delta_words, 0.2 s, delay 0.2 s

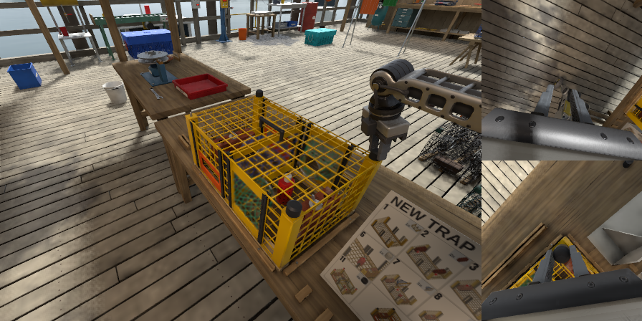R 378 350 458, 28 96 3, 8 0 -100, 30. L -446 276 68, 0 100 0, 73 0 68, 32. Base. Head -13 40. Camera 1346, 0 64 77, 100 0 0

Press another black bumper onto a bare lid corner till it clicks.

R down 17 tipaway 0 close 30 L right 1 away 1 tipaway 0 B500500500 E501500
